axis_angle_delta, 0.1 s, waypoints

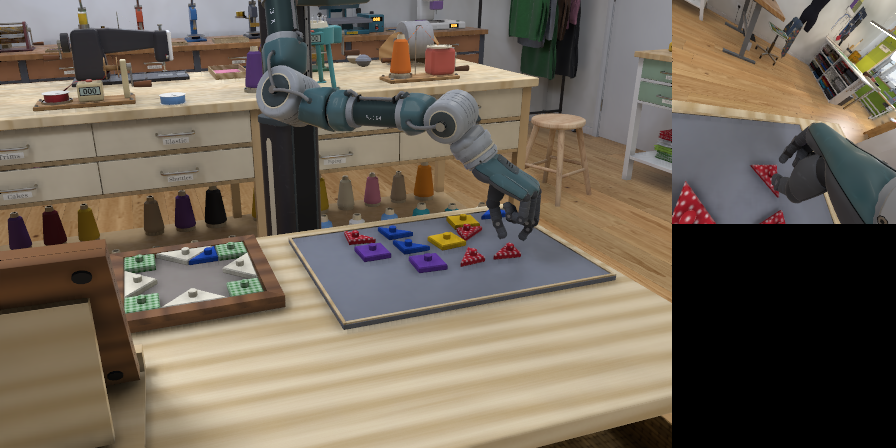R 600 -180 50, 1 2 -100, 93 37 2, 8, tips 15 31 124, 15 63 125, 7 44 75, -10 40 66, -21 39 60. Base. Camera 1032 -1111 458, -62 70 -36, 76 66 -2

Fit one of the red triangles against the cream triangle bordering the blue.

position: 0.0 0.0 0.0; gripper: 0.8; thumb: 0.0 0.0 0.0; index: 0.0 -0.1 0.0; middle: 0.0 0.0 0.0; little: 0.0 0.0 0.0
base: 0.0 0.0 0.0
